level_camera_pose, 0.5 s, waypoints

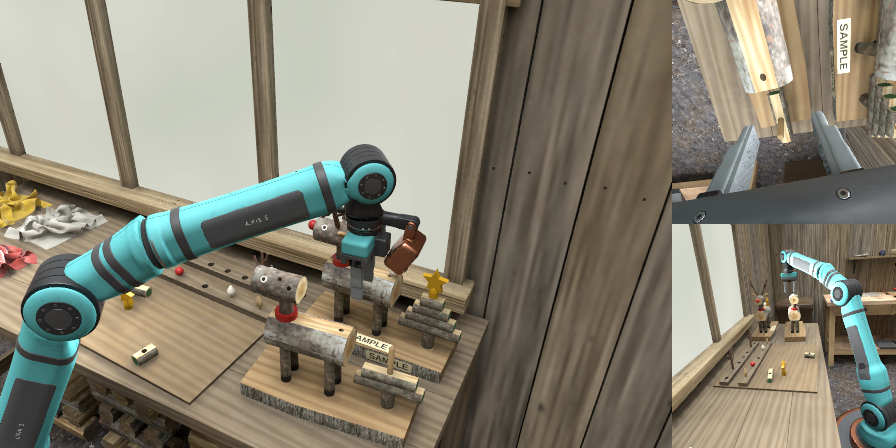R 58 630 857, 0 100 -1, 38 0 93, 50. Base. Camera 930, 1 50 86, 100 -1 0
R514657464500600499538500593050 B500500500

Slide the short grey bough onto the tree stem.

R477652493501600499537500593050
